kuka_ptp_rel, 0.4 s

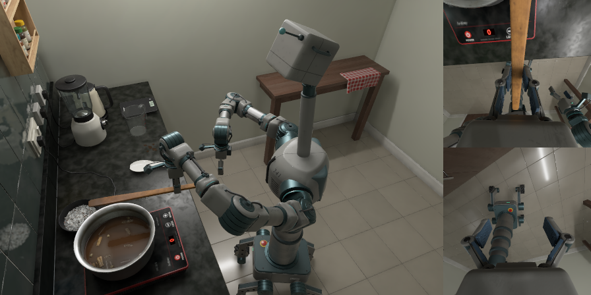R joints 102 43 -80 129 -78 98 -92, 360 -132 182, 0 0 -100, 0 -100 0, 96. L joints 139 33 -107 82 123 -101 65, 507 184 385, 3 1 -100, 31 -95 0, 21. Torso joints 274. Base. Camera 287 927 1271, 5 -74 -67, -100 -7 0

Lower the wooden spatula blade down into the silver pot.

R: PTP_REL {A1 -0.02, A2 -0.04, A3 -0.03, A4 -0.09, A5 -0.02, A6 0.00, A7 -0.05}
L: PTP_REL {A1 -2.20, A2 -2.00, A3 -0.73, A4 -9.52, A5 5.12, A6 -4.22, A7 8.13}
L: GRIP(0.8)
